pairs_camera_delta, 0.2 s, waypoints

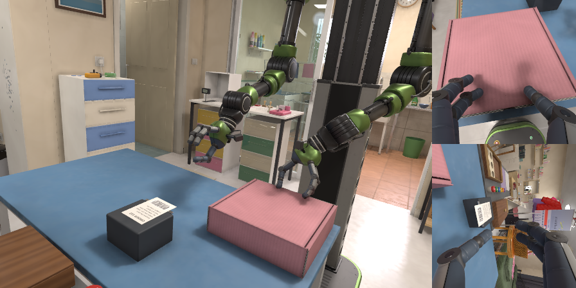R -56 17 785, -58 41 -70, -7 -88 -46, 39, tips 0 -29 145, 12 28 147, -12 28 147. L 231 133 837, -48 85 -24, -66 -17 73, 76, tips 0 43 146, 12 -59 147, -12 -42 146. Base. Camera 1188, 8 -96 -28

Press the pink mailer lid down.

R: position x=+0 y=+0 z=+0 grip=+1 thumb thumb_x=+0 thumb_y=+0 thumb_z=+0 index index_x=+0 index_y=+0 index_z=+0 middle middle_x=+0 middle_y=+0 middle_z=+0 | L: position x=+0 y=+2 z=+1 rotation rx=-0.1 ry=+0.0 rz=-0.1 grip=+3 thumb thumb_x=+0 thumb_y=+3 thumb_z=-3 index index_x=+0 index_y=+0 index_z=+0 middle middle_x=+0 middle_y=+0 middle_z=+0 | base forward=+0 left=+0 turn_left=+0.0
